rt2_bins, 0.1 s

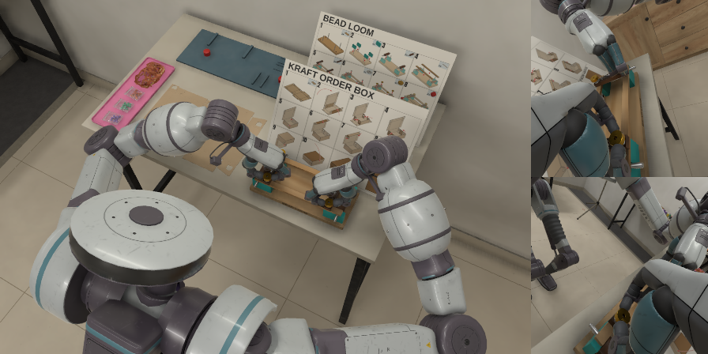R 587 -200 882, -1 0 -100, -37 93 0, 7, tips 24 39 133, 26 79 134, 9 54 86. L 586 -7 881, 0 1 -100, -36 93 1, 7, tips 24 -39 133, 26 -79 134, 9 -54 86. Base. Camera -41 -398 2068, 45 28 -85, 47 -88 -5

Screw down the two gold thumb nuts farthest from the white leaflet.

0 128 128 128 127 128 88 255 128 128 128 128 128 128 128 128 127 128 127 128 127 129 90 255 128 128 128 128 128 128 128 128 127 128 128 128
